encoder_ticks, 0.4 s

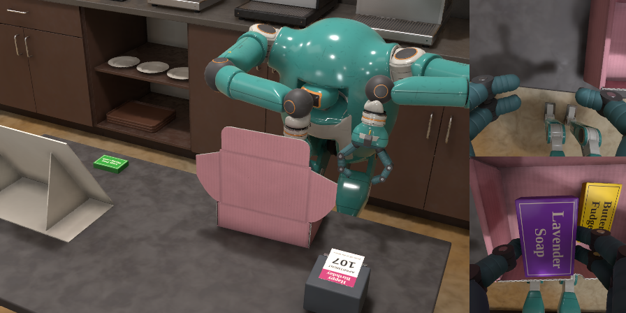R joints 113 26 -71 74 -93 93 -24, 529 59 113, 3 -1 -100, 12 -99 1, 47, tips 0 -32 145, 12 33 147, -12 32 147. L joints 100 84 -66 132 -96 82 -11, 447 220 139, 27 -1 -96, 9 -100 3, 53, tips 0 36 132, 12 -34 134, -12 -34 134. Torso joints 403. Base. Camera 1756 504 910, -79 -39 -48, -45 89 1
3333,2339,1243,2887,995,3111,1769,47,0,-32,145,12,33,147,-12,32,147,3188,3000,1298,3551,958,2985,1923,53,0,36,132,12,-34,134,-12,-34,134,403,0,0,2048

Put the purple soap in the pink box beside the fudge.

3267,2325,1199,2898,928,3033,1768,33,0,-22,143,12,25,146,-12,24,146,3188,3000,1299,3551,958,2985,1923,53,0,36,132,12,-34,133,-12,-34,133,403,0,0,2048
